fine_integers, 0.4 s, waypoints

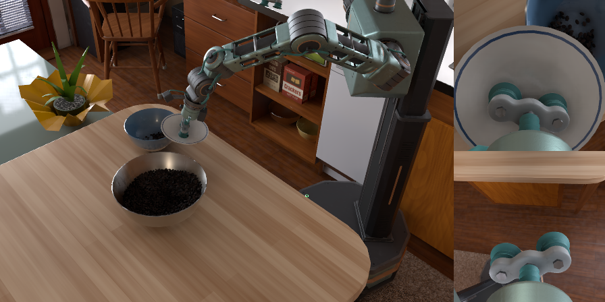R 424 -33 357, 24 55 -80, 90 -43 -3, 40. L 691 341 106, 33 -2 -94, 2 -100 3, 0. Camera 526 1561 1039, 2 -77 -64, -100 -3 1
42405,-3300,35676,-22783,-14191,-7373,4000,69150,34079,10642,30735,333,5166,0

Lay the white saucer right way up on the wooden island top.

42376,-3453,35687,-22773,-14176,-7391,4000,63630,36529,4455,31147,766,2417,0
